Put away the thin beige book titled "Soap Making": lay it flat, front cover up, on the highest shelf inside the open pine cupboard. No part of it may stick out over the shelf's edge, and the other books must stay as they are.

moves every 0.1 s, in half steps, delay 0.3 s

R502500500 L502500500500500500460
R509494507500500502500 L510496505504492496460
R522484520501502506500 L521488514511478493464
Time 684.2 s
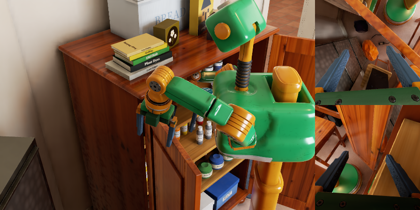C534 R516720536472565429410508543080e583688584 L494659446490596525591519463080e543622415

R543478536501504512500 L534480522519464488500
R559478548500508516500e570524427 L542476526526454482500
R571486553502510520500e564538402 L542478526530450481500
R574498548502512522500e557526397 L538480524530452481500
R574514544502514522500 L530484521534454483500
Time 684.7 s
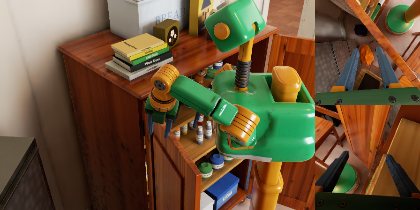C534 R524716543464562431411500546080e594690575 L499656450491593535598514488036e547622413

R575528538502516522500 L524486519536456485500
R575536534504518520500 L520488518540458486500
R576542528504520519500 L519490516544458486500
R568544523505520513500 L515492514548464487500
R558542518505518509500 L509494513548468485500
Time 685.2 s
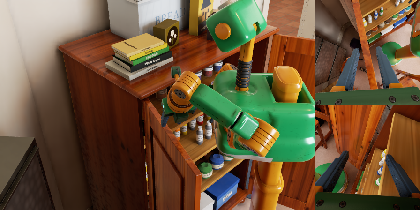C534 R543720555440552439422480559080e606693548 L507651456484580558595497531036e557630405

R547534515506516505500 L505496513544476484500e467614465
R535526514506512501500 L505498513533486487500e419626482
R523520510504508498500 L503500512525492490500e403608504
R511512507 L499502506515494491500
hold
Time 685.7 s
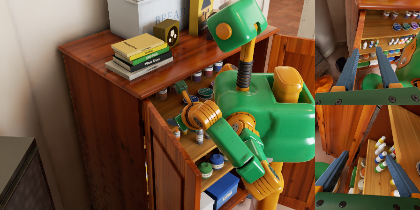C534 R558729559426548452435471570080e607692539 L510650460474555580583470547036e551657396

R504502502500500500500
L502500500500500500500
hold
hold
L498502502
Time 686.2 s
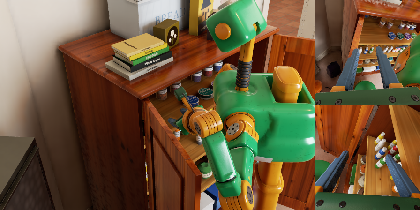C534 R560731560425548454436470571080e607692538 L510650461474550582580464548036e544665397

hold
hold
R498502502
hold
hold
hold
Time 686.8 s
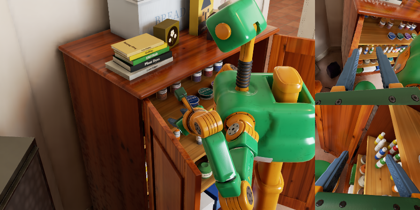C534 R560731560426548454436470571080e607692538 L510650461474550583580464548036e544665397

R500498502 L498498500
R500488502e504482500 L498488500e500488500
R500476500e504468500 L500476502e498476500
R500462500e502460500 L500462502e500462500
R500452500e502456498 L500452502e510446497
R500448500e502454498 L498446500e515440495
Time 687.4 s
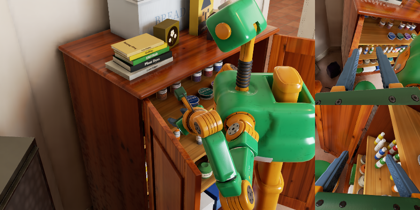C534 R560729560426548454436470571080e608689539 L510648461474550583580464548036e544662397

R500454500e500458500 L498454502e506450499
R498458502e500458500 L498458502e500460500
R498462502e500458500 L500460502e498462500
R498460502e500458500 L498458500e498460500
R500460500e500460500 L498460502e498462502
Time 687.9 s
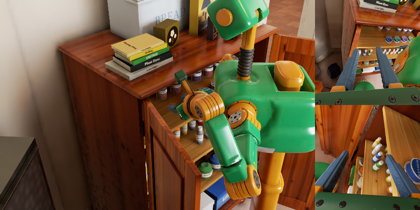C534 R560717560426548454436470571080e608677538 L510636461474550582580464548036e546649397

R500462500e500460500 L500462502e498464500
R500462500e500460500 L500462502e498462500
R500460502e500460500 L498460500e500460500
R498462502e498460500 L498460500e500460500
R498466500e498460500 L498464502e492470503
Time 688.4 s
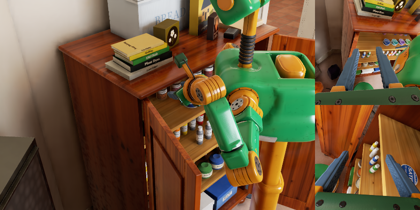C534 R560706560426548454436470571080e608666538 L510625461474550583580464548036e545638397

R500476500e496466500 L498476502e485482505
R500488502 L500488502e490494503
Le500498500
hold
R500500500
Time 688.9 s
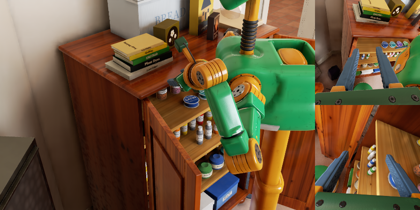C534 R560697560426548454436470571080e608658539 L510616461473550583580464548036e543632397

hold
L500500504
L501496526505500490500
Re500500500 L501490552512498481500e517466496
Re500500500 L498486560514498477500e496474502
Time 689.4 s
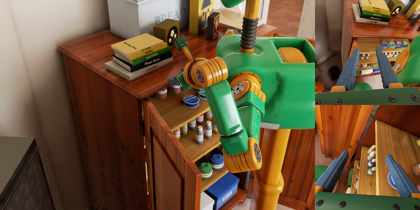C534 R560697560426548454436470571080e608658539 L510616461474550583580464548036e544631397

L496484556514498479500e459494510
L493484552512500479500
L489486553512500479500
L481488566511500473500
L473486584511500469500
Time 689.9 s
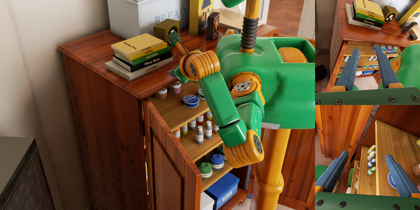C534 R560697560425548454437470571080e607657539 L510614474481546586572447545036e538627399

L464486595511498467500
L460486600510492465500
L455488604506488464500
L451492608503484466500
L449496611503480466500
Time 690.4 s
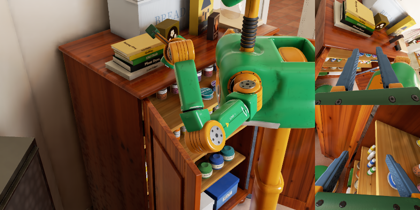C534 R560697560426548454436470571080e607657539 L504610494492543590555427540036e518624412

L449498609501476468500
L449500607499474470500
L449504605499472472500
L450510599500470478500e496466582
L449516591500468482500
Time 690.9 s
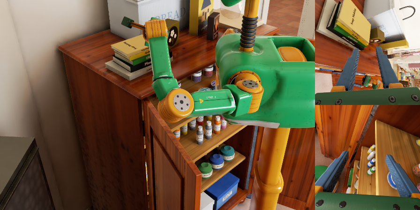C534 R559697560426548454436470571080e607657539 L491609523492546589523414546036e506615435

L450520581499466486500
L452524574501464488500
L455530568503464492500
L462532562503464494500
L469530553502466498500
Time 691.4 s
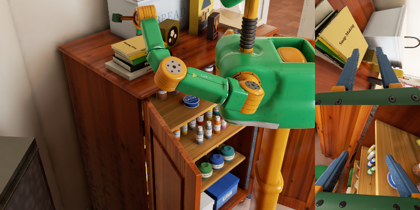C534 R559697561426548454436471571080e608658538 L478614548479551583493414551036e506608458

L478524542504472498500
L488514523504482500500
hold
hold
hold
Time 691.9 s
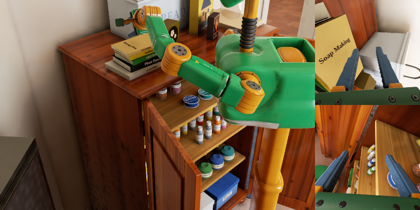C534 R559697561426548454436471571080e608658538 L469622563459551576476414545036e511608472

hold
hold
hold
L504498496
hold
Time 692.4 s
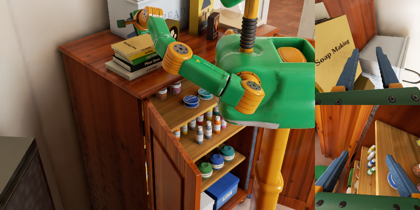C534 R559697560426548453436471571080e608658538 L469622563457550575476413544036e511608472

hold
hold
L502500498
L504502500
L506506501
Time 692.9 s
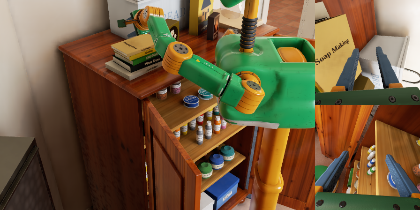C534 R559697560426548453436471571080e608658538 L469622563457550575476413544036e511608472

L506510501
L506510501
L506510501
L508510501
L508510501
L506510501
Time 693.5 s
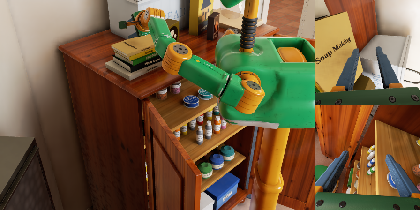C534 R559697561426548453436471571080e608658538 L470624564457550575476413544036e510609472

L504510498
L502510496
L502512496
L500500496
L500498498
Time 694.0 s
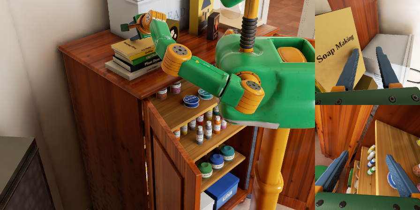C534 R559697561426548453436471571080e608658538 L471626565457550575476413544036e510609472

L500500498
hold
hold
hold
L502500496
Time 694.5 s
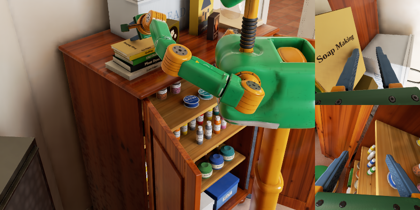C534 R559697561426548453436471571080e608658538 L471626565457550575476413544036e510609472

L505502494
L509502489
L516500480
L521500472
L523500468
L523502468
L523502472
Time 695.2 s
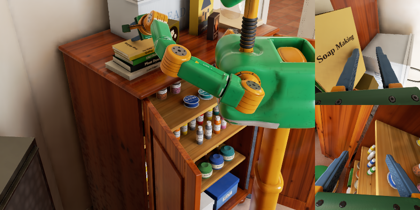C534 R560697561426548453436471571080e608658538 L473626562456550575476413543036e509608467

L518502478498502498500
hold
hold
hold
L505490492508504503500
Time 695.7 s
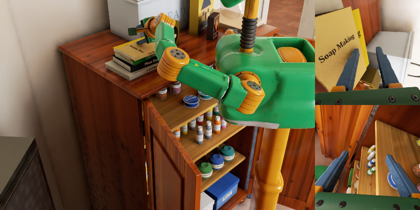C534 R560697560426548453436471571080e608658538 L478626556457550575476413544036e508607460

L514480483515510508500
L535478455521514510500
L558486427525518511500
L569498412529522511500
L568512418529522511500
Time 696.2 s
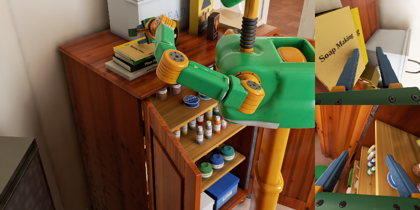C534 R559697561426548453436471571080e608658538 L480624554459543580481410538036e506608452

L550536443529522511500
L529554469529522509500e519628450
L511556489527520507500e525622468
L500546496525518507500e526586482
L498526498516510506500
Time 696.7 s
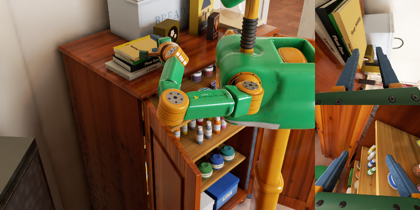C534 R560697560426548453436470571080e608658539 L494627535472515595495401515036e508632428

L500510496506504503500
hold
hold
L492498515
L485494531498498498500
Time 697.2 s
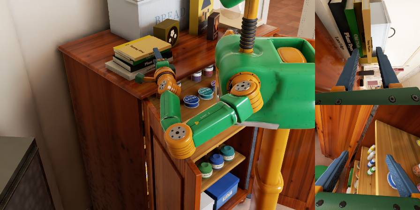C534 R559697561426548453436471571080e608658539 L495634535482499598500400500036e511644425

L482494536
L483494532
L488496523
L495496512
L498498502
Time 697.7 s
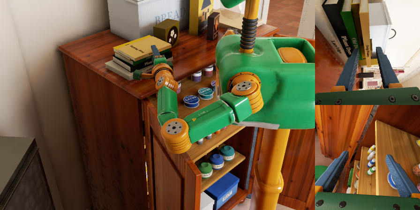C534 R559697561426548454436471571080e608658539 L492633541482501598499400501036e508643432

hold
L500500498
L500500498500500500464
hold
hold
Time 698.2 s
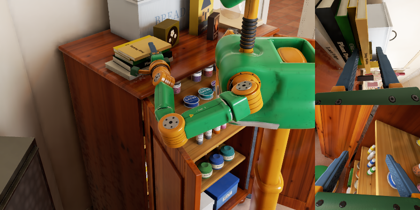C534 R560697560426548453436471571080e608658539 L490633544482501598499400501036e507643435

hold
L502496498
L502484498
L502472498
L502478498
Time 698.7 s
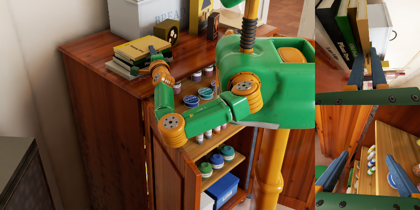C534 R559697561426548453436471571080e608658539 L490633544482501598500400501012e507643434

L502488496
hold
hold
hold
L500500498502500500500
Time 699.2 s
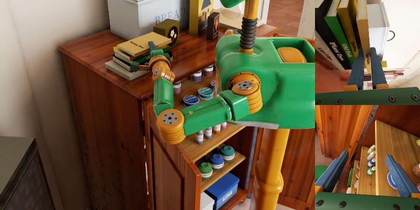C534 R559697561426548453436471571080e608658539 L490629544482501598499400501012e506639435

L518496500498496500500
L548488499490488497500
L572474487484484494500
L584460468479488494500
L582456446472496495500
L570462427470504497500
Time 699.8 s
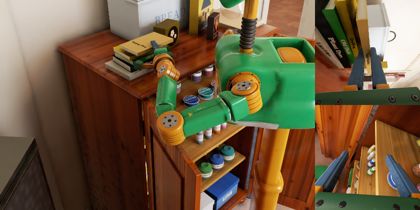C534 R559697561426548453436471571080e608658539 L496627544475506597497400506012e506642439

L553472415472512497500
L538482405474520499500
L524496400480524504500
L510512399485528507500
L500532403487530511500
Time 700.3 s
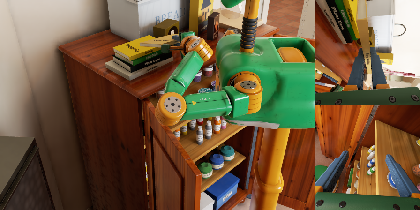C534 R560697561426548453436471571080e608658539 L513619529474529592494404528011e505625433

L491552407491532513500
L492570415492534515500
L499584426494534518500
L510592441496532518500
L523600456498530516500
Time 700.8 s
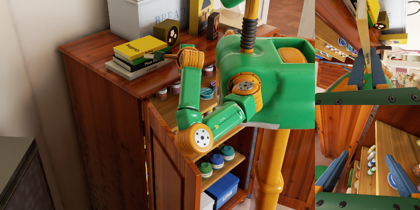C534 R560697560426548453436471571080e608658539 L515627500498542591512410542011e525638407

L535600473501528514500
L545598492501524510500
L551592513503518506500
L555582534506512503500
L553570554506506497500
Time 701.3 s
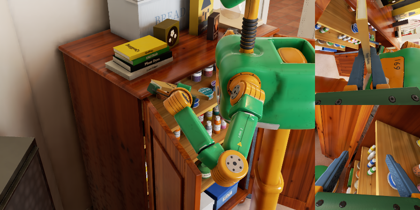C534 R560697560426548453436471571080e608658539 L519649489516542589534413535011e540647402

L545560571507500493500
L530548585509494489500e507572555
L512540596511488487500
L492534602514480485500
L475530604516474485500
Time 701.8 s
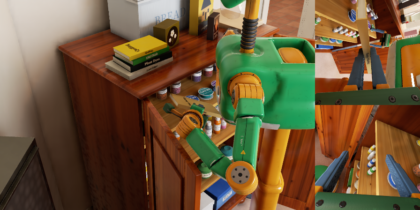C534 R560697560426548454436470571080e608658538 L534671502525535590536410525011e548664410

L463530593516472485500
L456536582516470483500
L455544570518468484500
L460554556518466486500
L470560543515468487500
